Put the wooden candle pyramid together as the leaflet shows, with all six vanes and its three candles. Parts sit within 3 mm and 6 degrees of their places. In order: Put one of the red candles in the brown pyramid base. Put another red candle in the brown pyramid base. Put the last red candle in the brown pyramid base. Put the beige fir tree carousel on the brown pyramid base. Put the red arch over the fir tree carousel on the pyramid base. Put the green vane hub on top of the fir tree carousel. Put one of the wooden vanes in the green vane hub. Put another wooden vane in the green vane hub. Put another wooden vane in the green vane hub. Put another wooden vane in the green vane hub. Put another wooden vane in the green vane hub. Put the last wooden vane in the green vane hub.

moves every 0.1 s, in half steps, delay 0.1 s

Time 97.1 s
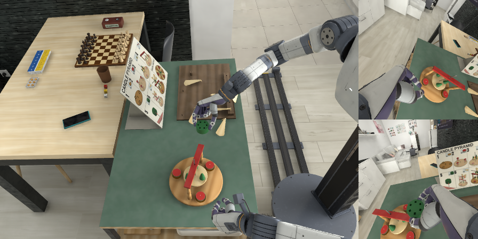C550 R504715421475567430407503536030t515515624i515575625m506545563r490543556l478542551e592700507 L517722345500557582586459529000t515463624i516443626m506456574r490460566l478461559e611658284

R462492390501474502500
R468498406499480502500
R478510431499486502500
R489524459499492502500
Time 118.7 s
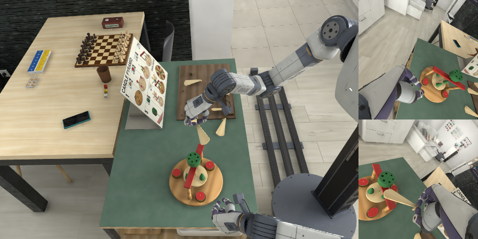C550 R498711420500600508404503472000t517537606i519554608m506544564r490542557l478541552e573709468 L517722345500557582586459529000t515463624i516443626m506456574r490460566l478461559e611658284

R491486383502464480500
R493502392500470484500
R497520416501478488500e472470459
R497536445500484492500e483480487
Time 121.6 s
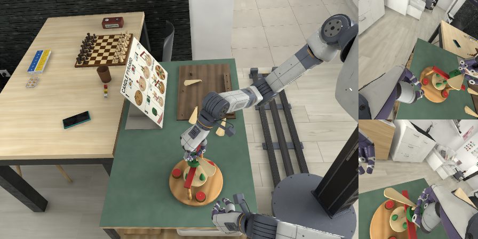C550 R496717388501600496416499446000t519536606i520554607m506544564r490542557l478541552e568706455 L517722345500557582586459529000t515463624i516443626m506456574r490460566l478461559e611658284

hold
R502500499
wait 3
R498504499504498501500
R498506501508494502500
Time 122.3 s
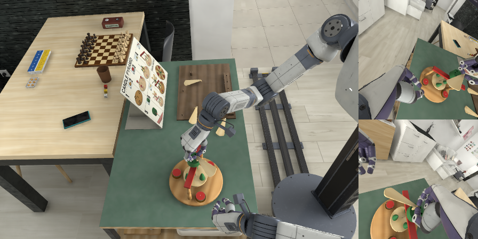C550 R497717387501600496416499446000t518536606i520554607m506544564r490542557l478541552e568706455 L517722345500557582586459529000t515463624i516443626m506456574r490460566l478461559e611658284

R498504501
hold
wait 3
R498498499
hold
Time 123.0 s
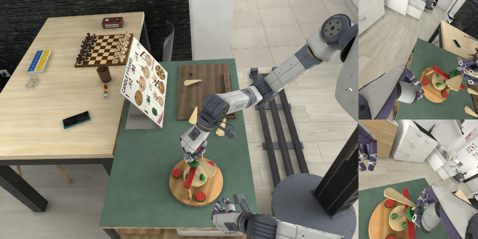C550 R496718388500600500417500444000t519536606i520554607m506544564r490542557l478541552e568705455 L517722345500557582586459529000t515463624i516443626m506456574r490460566l478461559e611658284

hold
hold
R500504500
R500506500
Rt500503500
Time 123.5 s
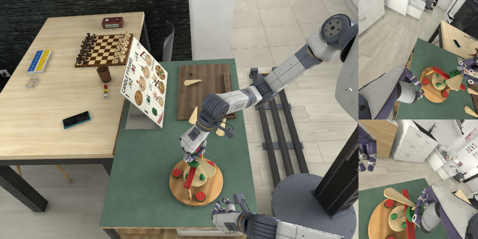C550 R496718388500600500417500444000t519536606i520554607m506544564r490542557l478541552e567705455 L517722345500557582586459529000t515463624i516443626m506456574r490460566l478461559e611658284

R500502500
hold
hold
R500496500
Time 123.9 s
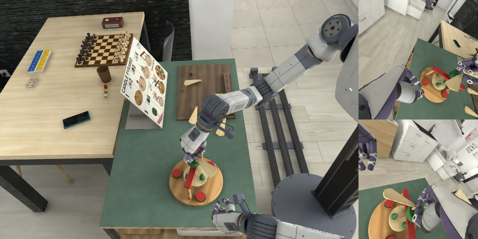C550 R496719388500600500417500444000t518536606i520554607m506544564r490542557l478541552e568705455 L517722345500557582586459529000t515463624i516443626m506456574r490460566l478461559e611658284

R500492500
hold
hold
hold
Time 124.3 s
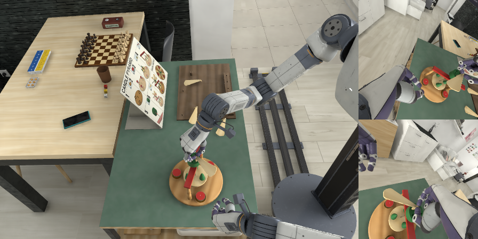C550 R496718388500600500417500444000t518536606i520554607m506544564r490542557l478541552e567705455 L517722345500557582586459529000t515463624i516443626m506456574r490460566l478461559e611658284

R500500500504504499500
R501502498509508498500
R501502496511508497500
R499502496512506495500
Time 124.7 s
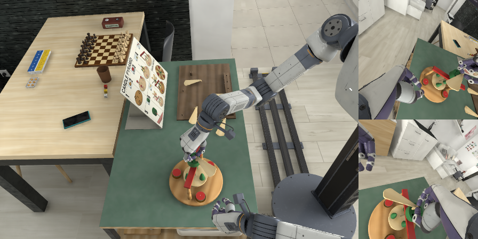C550 R496718388501600503416502446000t518536606i520554607m506544564r490542557l478541552e567705454 L517722345500557582586459529000t515463624i516443626m506456574r490460566l478461559e611658284

R499502498509504498500
hold
R502500501500500500500
hold
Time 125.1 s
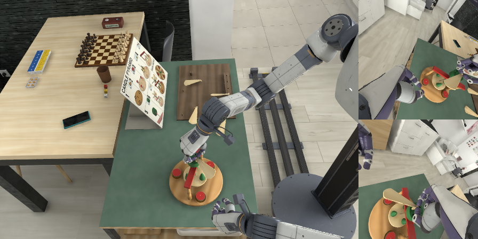C550 R496718387502600509414506449000t518536606i520554607m506544564r490542557l478541552e565703451 L517722345500557582586459529000t515463624i516443626m506456574r490460566l478461559e611658284

hold
R500502500
R500504500
hold
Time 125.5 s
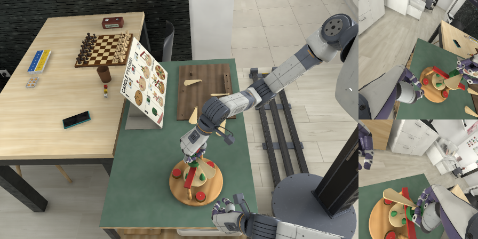C550 R496718387503600508414506449000t518536606i520554607m506544564r490542557l478541552e565703451 L517722345500557582586459529000t515463624i516443626m506456574r490460566l478461559e611658284

hold
hold
hold
R500506500
R500512500
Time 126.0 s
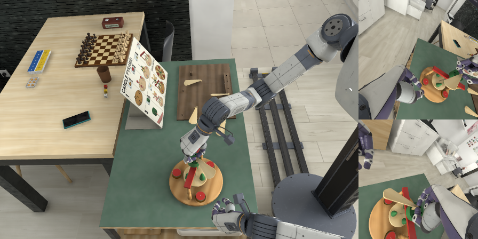C550 R496719387502600508414506449000t518536606i520554607m506544564r490542557l478541552e565703452 L517722345500557582586459529000t515463624i516443626m506456574r490460566l478461559e611658284

R500514500
R499512502
R500508500
R500504500
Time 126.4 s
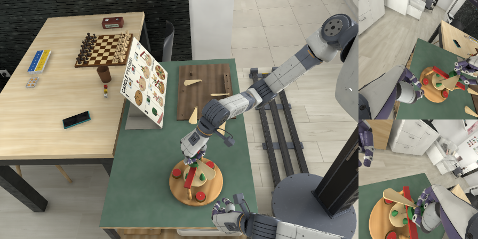C550 R496721388503600508414507449000t518536606i520554607m506544564r490542557l478541552e566704452 L517722345500557582586459529000t515463624i516443626m506456574r490460566l478461559e611658284

hold
hold
R500498500t501502499i500497498
Rt500501500i500499500
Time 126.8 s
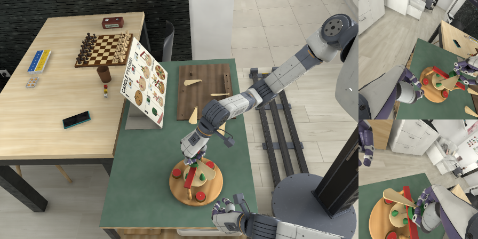C550 R496722387503600508414506449000t518536606i520554607m506544564r490542557l478541552e567704452 L517722345500557582586459529000t515463624i516443626m506456574r490460566l478461559e611658284

R500498500t500499500i500501500
R500494500t500496501i500503500
R499476502t500496500i500504499
R501460504500502500500i500505500m500500501r500500501l500500501
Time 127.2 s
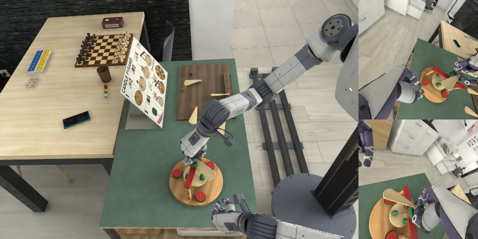C550 R496721388503600508414507449001t518534607i519556607m506544564r490542557l478541552e566704452 L517722345500557582586459529000t515463624i516443626m506456574r490460566l478461559e611658284

R504454516499504502500t500500499i499504500m500499505r500499504l501498503
R510456532501506504500t500501500m500499507
R514464560500510506500m500499507r500500504l500499502
R519474586500514508500m500500505r499501503l500500502
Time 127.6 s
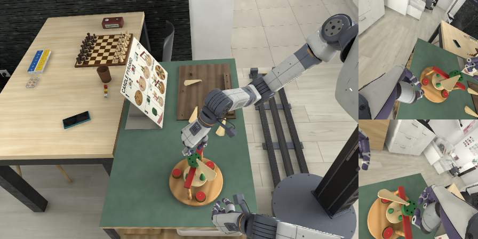C550 R497711393500600508412504452004t518533606i518561607m506543570r490541561l479539555e565703454 L517722345500557582586459529000t515463624i516443626m506456574r490460566l478461559e611658284

R523488604502516509500m500500502r500500502l500500502
R523500610503518511500m500500502r500500502
R521512612503520513500l500500502
R519518609503522513500r500500502
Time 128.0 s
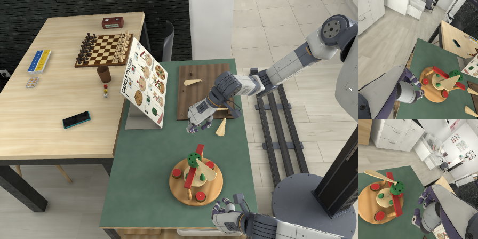C550 R502709415493599509407497464003t518533607i518561607m506543574r490541564l479539557e571707469 L517722345500557582586459529000t515463624i516443626m506456574r490460566l478461559e611658284

R519526609504522514500r500499501l500500502
R517532609504522514500r500499501
R514538606506522514500r500499501
R511542603506524514500
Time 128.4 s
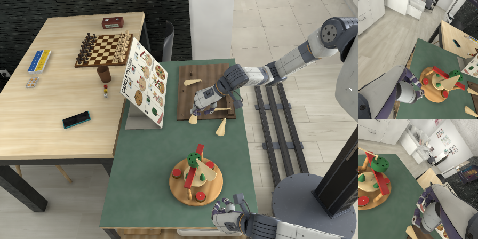C550 R505715439484598514403487480003t518533607i518561607m506543574r490541566l478539559e586710487 L517722345500557582586459529000t515463624i516443626m506456574r490460566l478461559e611658284

R509550600506524514500
R505556599506524514500
R502562596509524513500
R500566589509522513500
